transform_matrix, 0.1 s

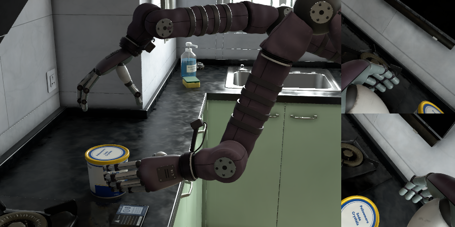R 830 27 225, 0 2 -100, 92 39 1, 114, tips 16 -30 134, 21 116 137, 3 116 137, -13 116 133, -29 117 114. L 742 182 130, 66 -68 -31, -72 -69 0, 114, tips 15 25 137, 21 -110 141, 4 -110 141, -12 -110 136, -28 -111 118. Camera 494 1206 611, 14 -94 -32, -99 -15 -1
right matrix: -0.393 0.919 0.004 0.830 0.919 0.393 0.023 0.027 0.020 0.013 -1.000 0.225; gripper: 0.114; thumb: 0.016 -0.030 0.134; index: 0.021 0.116 0.137; middle: 0.003 0.116 0.137; ring: -0.013 0.116 0.133; little: -0.029 0.117 0.114
left matrix: 0.211 -0.720 0.662 0.742 -0.222 -0.694 -0.684 0.182 0.952 -0.003 -0.307 0.130; gripper: 0.114; thumb: 0.015 0.025 0.137; index: 0.021 -0.110 0.141; middle: 0.004 -0.110 0.141; ring: -0.012 -0.110 0.136; little: -0.028 -0.111 0.118

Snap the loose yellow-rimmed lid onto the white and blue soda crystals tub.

done
